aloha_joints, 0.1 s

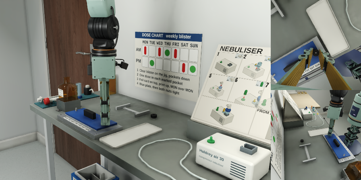R joints -25 47 123 3 9 60, 597 272 59, 0 1 -100, -62 -79 0, 26. Torso joints 219. Camera 49 -508 408, 65 72 -24, 74 -67 0
[-0.443, 0.826, 2.153, 0.053, 0.161, 1.056, 0.15, 0.219]

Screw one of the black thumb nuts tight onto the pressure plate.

[-0.447, 0.826, 2.157, -0.004, 0.153, 1.482, 0.12, 0.219]
